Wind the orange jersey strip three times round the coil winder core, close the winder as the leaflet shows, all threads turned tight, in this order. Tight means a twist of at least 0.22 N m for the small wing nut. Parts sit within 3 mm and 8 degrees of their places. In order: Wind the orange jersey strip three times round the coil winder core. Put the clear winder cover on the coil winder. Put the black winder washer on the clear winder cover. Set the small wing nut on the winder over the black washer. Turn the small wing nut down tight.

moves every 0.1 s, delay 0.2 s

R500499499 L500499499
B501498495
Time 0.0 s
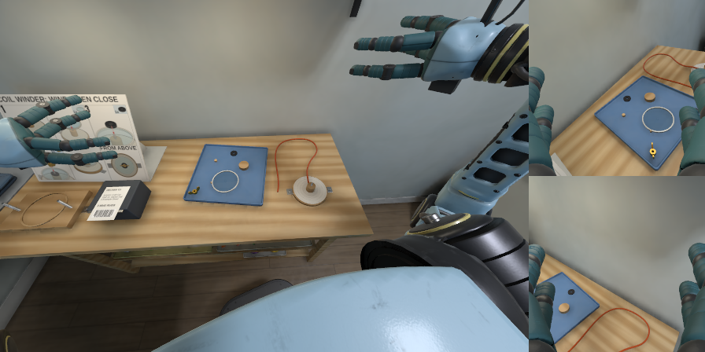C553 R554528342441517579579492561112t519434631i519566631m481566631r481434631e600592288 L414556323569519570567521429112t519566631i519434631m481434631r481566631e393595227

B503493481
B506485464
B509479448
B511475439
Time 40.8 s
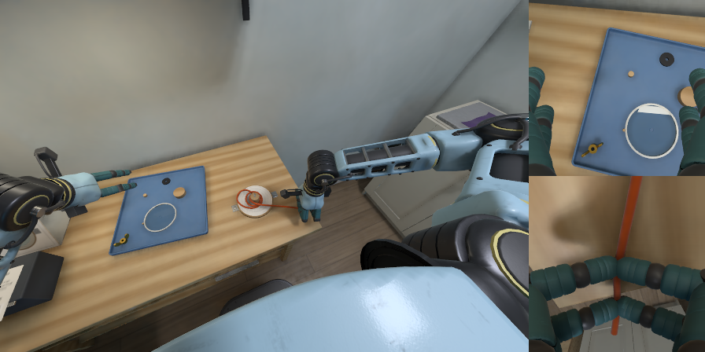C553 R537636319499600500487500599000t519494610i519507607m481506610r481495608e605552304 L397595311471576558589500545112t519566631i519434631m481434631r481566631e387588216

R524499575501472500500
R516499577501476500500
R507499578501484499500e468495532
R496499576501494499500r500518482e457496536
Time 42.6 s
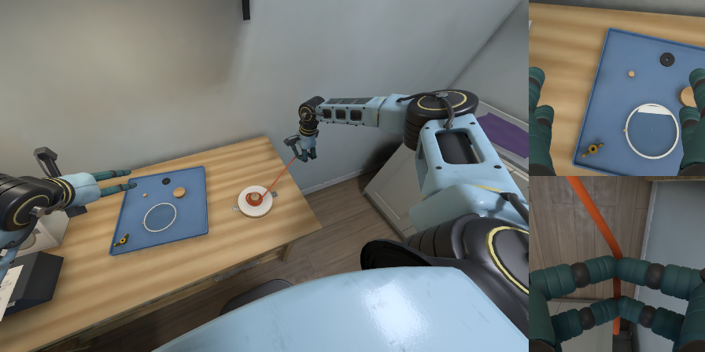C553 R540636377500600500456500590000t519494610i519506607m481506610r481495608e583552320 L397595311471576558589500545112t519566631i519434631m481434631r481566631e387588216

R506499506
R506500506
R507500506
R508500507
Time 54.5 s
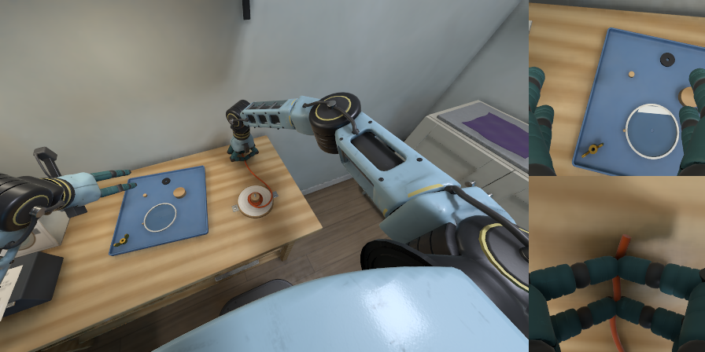C553 R477636375493599510589501546000t519494609i519507609m481506609r481493609e538555323 L397595311471576558589500545112t519566631i519434631m481434631r481566631e387588216

R439493450504460499500
R447494443502458496500
R454495437499458494500
R463497431497458491500
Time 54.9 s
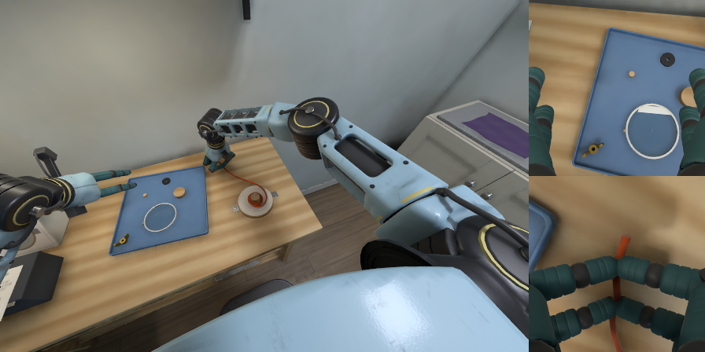C553 R455634362488598513563497578000t519494609i519507609m481506609r481493609e527556320 L397595311471576558589500545112t519566631i519434631m481434631r481566631e387588216

R471497427495458490500
R480498423494458490500r500519480
R489498422495457490500e482493488
R499500421496457493500
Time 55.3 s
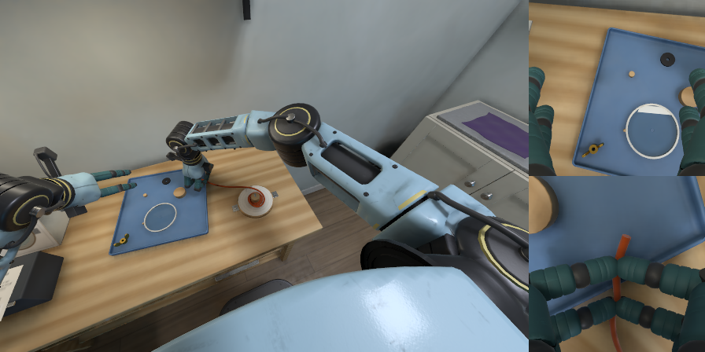C553 R443633340493600505520496598000t519494609i519507609m481506609r481493609e517556315 L397595311471576558589500545112t519566631i519434631m481434631r481566631e388588216

R508501421498458496500
R517501423499459498500i500480480
R525502424499459499500
R533501427499459499500
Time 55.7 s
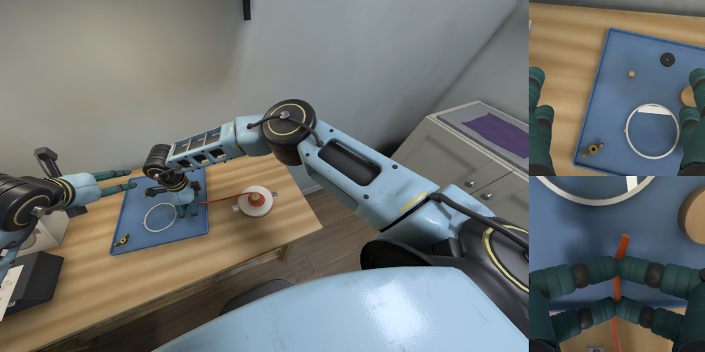C553 R442634315499600501473499596000t519494609i519507609m481506609r481493609e514553313 L397595311471576558589500545112t519566631i519434631m481434631r481566631e388588216

R539500431499460500500
R544500437499461500500
R546499445499464499500
R543500456499470499500
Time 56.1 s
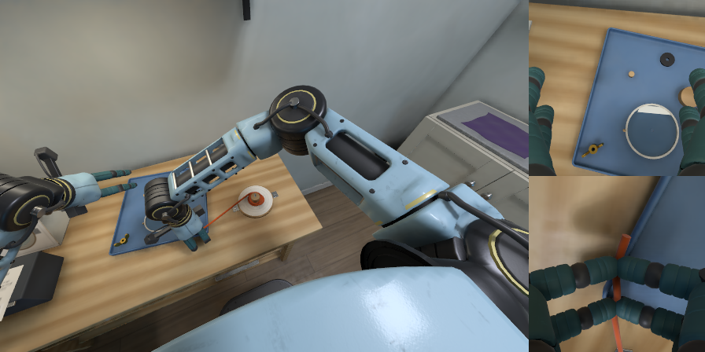C553 R452634292499600501433499574000t519494609i519507609m481506609r481493608e517548315 L397595311471576558589500545112t519566631i519434631m481434631r481566631e387588216

R536499467499476499500e507491503
R524499479499485499500r500519481e505492502
hold
hold
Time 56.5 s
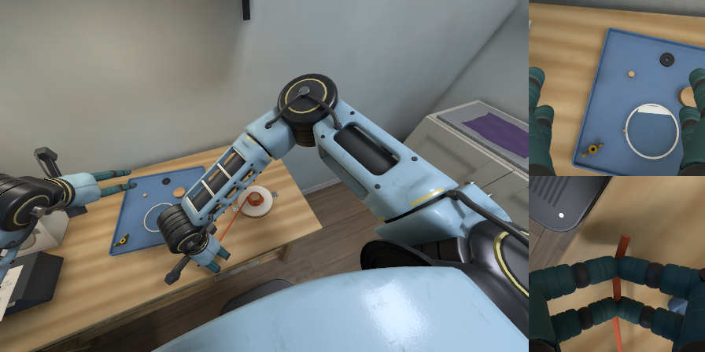C553 R464634279499600500412499548000t519494609i519506608m481506609r481493608e521544317 L397595311471576558589500545112t519566631i519434631m481434631r481566631e387588216

R502500497
hold
hold
R500499498
R499499496
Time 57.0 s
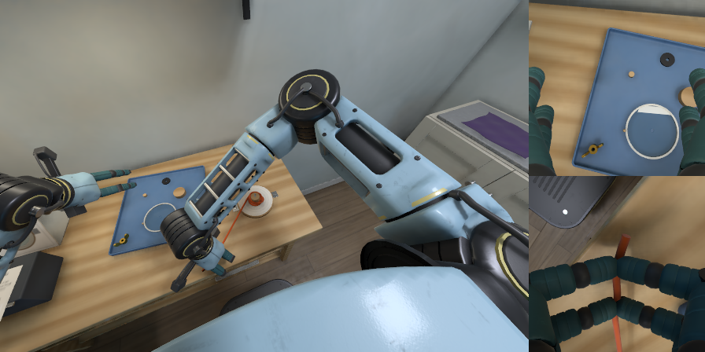C553 R466634277500600500410500544000t519494609i519506608m481506609r481493608e521543317 L397595311471576558589500545112t519566631i519434631m481434631r481566631e387588216

R498499494
R497500492
R497500492
R497500492
R497499492
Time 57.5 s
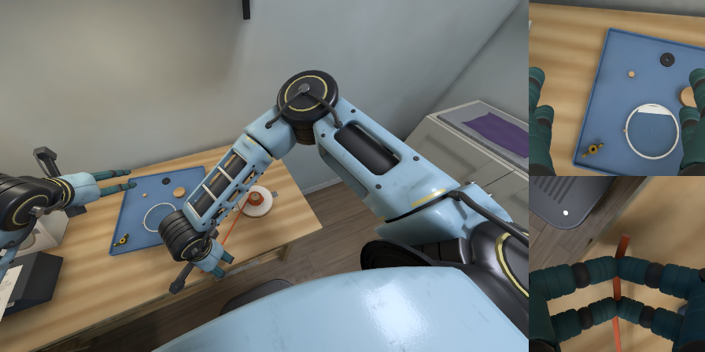C553 R466634276500600500410500544000t519494609i519506608m481506609r481493608e520543316 L397595311471576558589500545112t519566631i519434631m481434631r481566631e387588216

R497499491
R496499490
R496499489
R495499489
